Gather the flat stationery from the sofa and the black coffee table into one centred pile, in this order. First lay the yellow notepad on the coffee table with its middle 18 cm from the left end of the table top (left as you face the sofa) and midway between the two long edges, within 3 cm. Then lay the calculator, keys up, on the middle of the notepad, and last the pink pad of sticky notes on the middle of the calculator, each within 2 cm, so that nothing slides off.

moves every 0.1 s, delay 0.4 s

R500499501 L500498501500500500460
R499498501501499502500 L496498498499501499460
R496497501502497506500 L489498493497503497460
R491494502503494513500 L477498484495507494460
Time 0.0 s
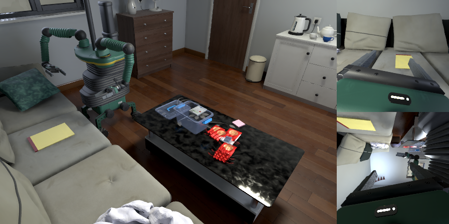C534 R244709716574510433562528573110e207629787 L359719628432510427430521568110e420635678

R485491503505490519500 L465499476493510491460
R478489503507487525500 L455499469492512488460
R473487502507486529500 L448500466491514485460
R470484502506485531500 L444501464492513483463
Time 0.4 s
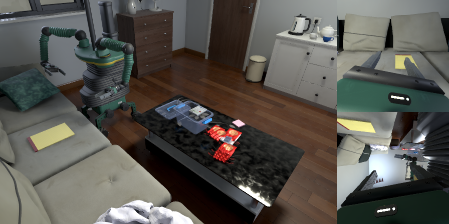C534 R242709716575516436558530576110e207627786 L355719626430511429433525570073e419635676

R468482502506485531500 L443502465493512481500
R466480501505485531500 L443502466494510480500
R464478500503485532500 L443502467495509479500
R462475498502485532500 L443502467496507477500
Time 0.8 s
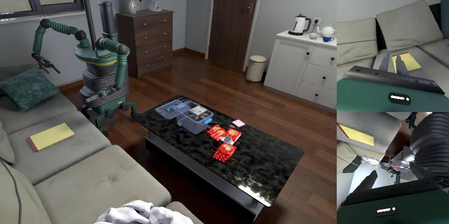C534 R234705717574545450534538586110e214607779 L338719614422515440450542576023e409633665

R461472497501485532500 L444502467497504476500
R460469496500485532500 L444502468498502475500
R460466494499485532500 L444502470498500473500
R460463492498486532500 L444501472499497471500
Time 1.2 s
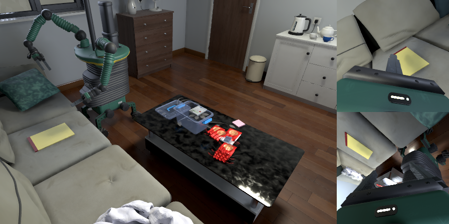C534 R218696717549582471490539592110e227588772 L311722597420536452480561577000e391626652

R461460491497486532500 L445499474501495469500
R464460491497487530500 L447495478502493470500
R469461491496488528500 L452491482502492471500e407506530
R476468493496490522500 L463490487501492476500e437519522
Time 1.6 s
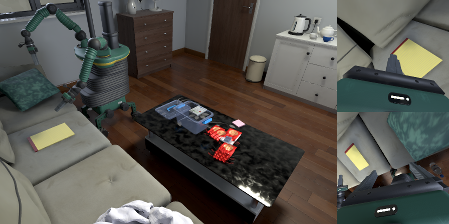C534 R200682714512597477455526585110e242575771 L287724583436561453507565575000e364617646

R485477495497493515500 L478492491500493483500e465524510
R492487497499497508500 L491495495500495490500
R498494499 L498497498
hold
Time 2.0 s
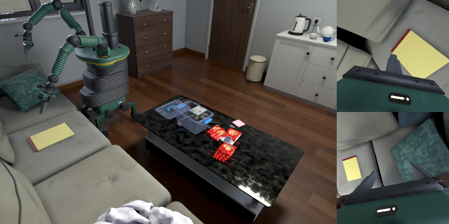C534 R186666710476593471432506573110e255567774 L265723574470582452526555579000e324613653

hold
hold
hold
hold
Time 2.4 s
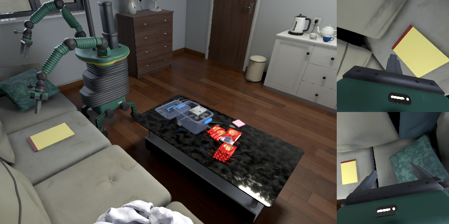C534 R183662708468589468429500570110e258566775 L261722572483586452528551581000e315620656

R501498502 L501497500
L501496501
L501497501
L501498501
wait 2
R501501501e499504500 L501501501e500506499
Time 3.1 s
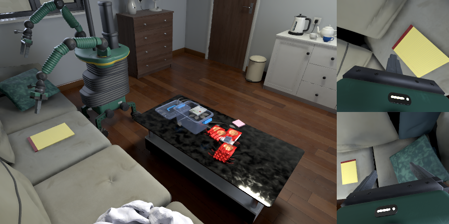C534 R183662709468589468429500571110e258566776 L261721572483586451528552581000e315619656

R501506501e499508500 L501506501e500511499
R500512501e499514499 L500512501e500516499
R500517500e499519499 L500517501e500521499
R500522500e498523499 L500521501e499525499
R500526501e497524499 L500525500e499528499
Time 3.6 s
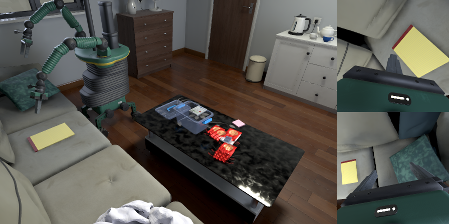C534 R183662709468589468429500571110e258566776 L261722572483586451528552581000e315620656

R501525501e497523499 L500524500e499528499
R501521501e499522499 L501521501e499525500
R500519501e500522499 L501519501e499523500
R500519501e499522499 L500519501e500524500
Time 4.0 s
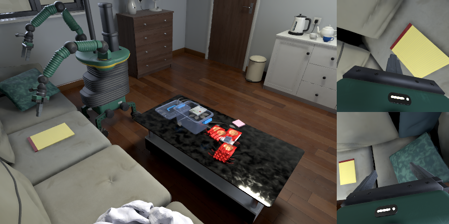C534 R183670708468589468429500571110e258573776 L262730572483586451528552581000e315627656

R500520501e498522499 L500520501e500524499
R501521501e498522499 L501520501e500524499
R501521501e499522499 L501520501e500524500
R501520500e499522499 L501520501e499524500
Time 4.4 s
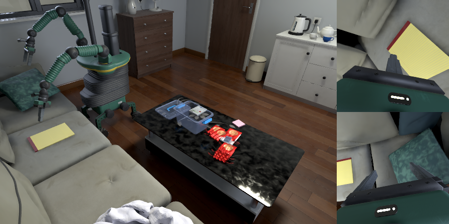C534 R183680709468589468429500571110e258583775 L261740572483586451528552581000e315637656

R500518500e499522500 L500518501e500523500
R500519501e499522500 L500519501e500524500
R500521501e499522499 L501520501e500525499
R501520501e499522499 L500519501e500524500
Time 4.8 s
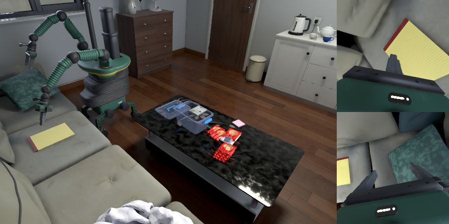C534 R183690709468589468429500571110e258592775 L262749572483586451528552581000e315647656

R501520501e499522500 L500519500e500524500
R500520501e499522500 L500520500500500500500e499524500
R500520500e499522499 L501520501e499523500
R500516500e500521500 L501517501e500521500
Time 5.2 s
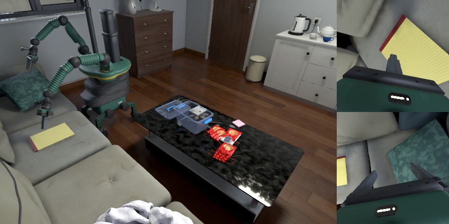C534 R183699709468589468429500571110e258601775 L261758572483586451528552581000e315656656

R501511501e502519501 L501511501e501517500
R500505501e501511500 L500505500
L500500500
hold
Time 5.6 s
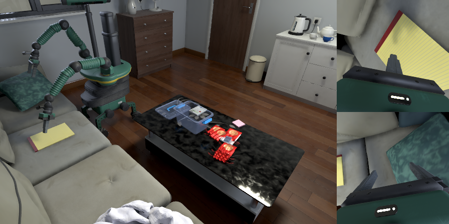C534 R183707709468589468429500571110e258611775 L261767572483586451528552581000e314665656

R501500501
hold
hold
L500502502501499500500
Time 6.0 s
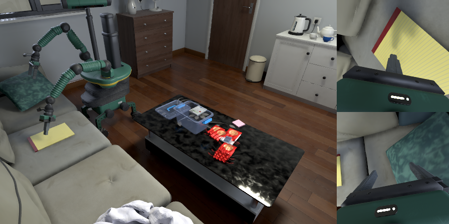C534 R183711709468589468429500571110e259616776 L261771572483586451528552581000e315669656

L499507502502499499500
L499513503503499499500
L499517503503499499500
L500516502
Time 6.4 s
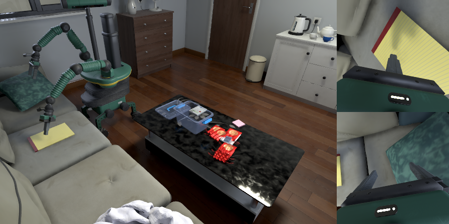C534 R183712709468589468429500571110e258615776 L262771572483586451528552581000e315669656

L500512502501500500500
L500507501
L500506501
L500507501
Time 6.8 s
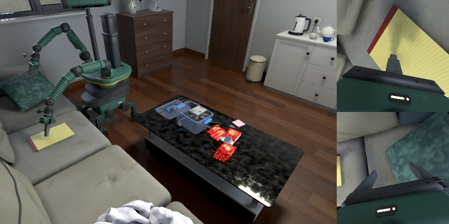C534 R183712709468589468429500571110e258615776 L261777573485588455527548584000e314675655

hold
hold
B497500500
B489500500
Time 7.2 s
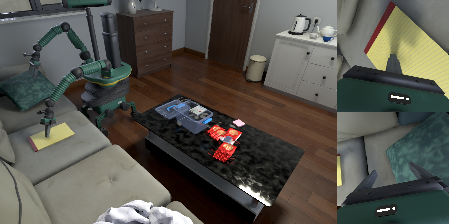C534 R183711709468589468429500571110e258615776 L261779573485588455527547584000e314678654

L501507502 B477501500
B465501500
B454502500
B446502500
B440502500
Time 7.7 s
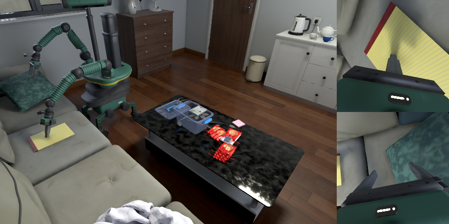C534 R184712710468589468429500571110e260616777 L261779574485588454527548583000e315678656

B437502500
B436502500
B438502500
B442501500
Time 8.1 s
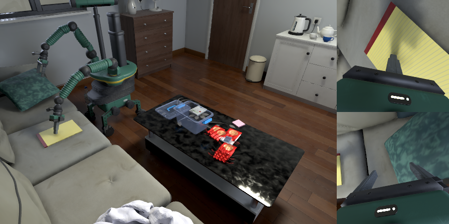C534 R198712723468589468429500571110e274616790 L275779587484588454527548583000e329678669

B448501500
B457501500
B467501500
B479501500
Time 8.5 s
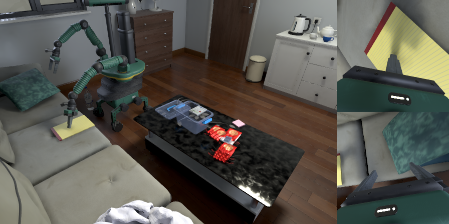C534 R218711742468589468429500571110e294616809 L295779606484587454527549583000e349679688

R500500499500500500500 B491501500
hold
hold
hold
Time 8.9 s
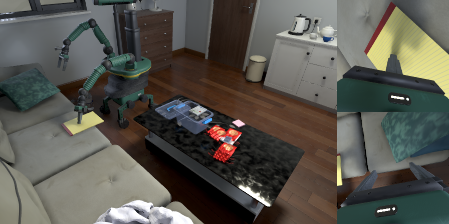C534 R232711756468589468429500571110e308616822 L310779620484587454527549583000e364679701

hold
L502496500500496500500
L504491501500490500510
L506483503499482500508
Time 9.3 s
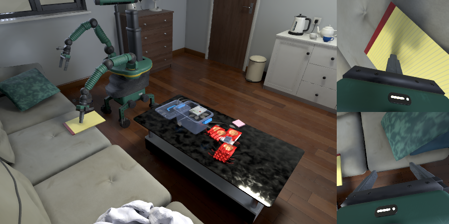C534 R234712757468589468429500571110e310616824 L311779621485588454527548583000e365678703

L510478507499477500518
L517480514497478500500e488476515
L526486521495483499532e487468520
L534491527492488499500
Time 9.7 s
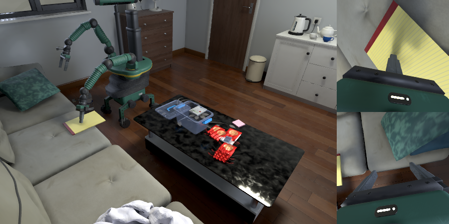C534 R234712757468589468429500571110e310616824 L312778621488588454522548585000e364677704

L540495532490492498540
L543497536489494498527
L541497534490495498500
L527495521493497498500
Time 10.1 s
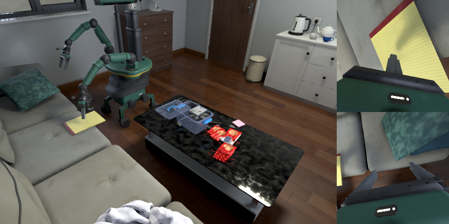C534 R234712757468589468429500571110e310615824 L319771627502586448496552586003e358666711

L511497508497498499500e493501512
Le508493490
Le513490483
Le515491481
